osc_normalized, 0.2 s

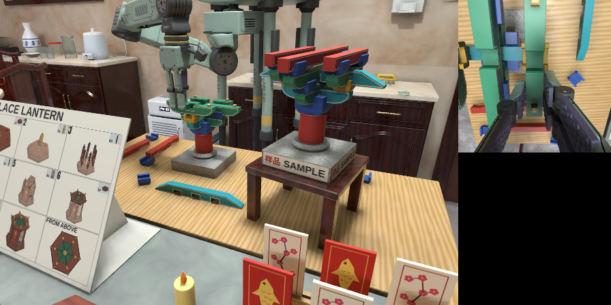R 587 238 214, 0 -1 -100, 93 37 0, 19. Base. Camera 1069 962 421, -62 -68 -39, -73 68 -2

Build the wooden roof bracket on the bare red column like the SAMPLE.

[0.002, 0.004, -0.037, 0.000, 0.000, 0.000, 0.83, 0.000, 0.000, 0.000]
